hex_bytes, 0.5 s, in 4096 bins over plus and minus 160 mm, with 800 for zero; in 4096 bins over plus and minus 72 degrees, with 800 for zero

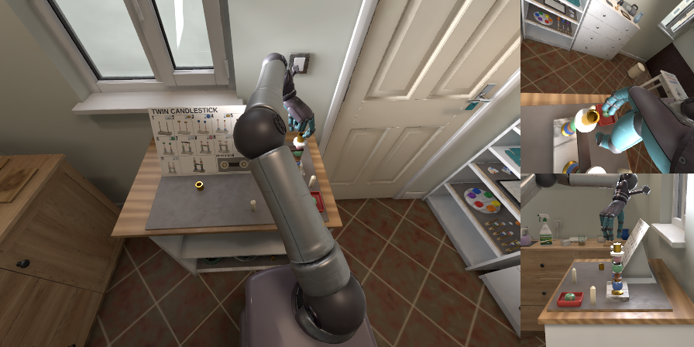R 146 492 591, 0 100 0, 83 0 -56, 41, tips 14 19 124, 24 75 125, 6 75 125, -10 41 60, -22 40 55. Base. Head -4 52. Camera 753, 0 79 62, 100 0 0

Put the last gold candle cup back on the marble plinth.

4DB5F68EF7FC7FB2DC9068008008007F480280180080080080280781380D7F9818800800800800800
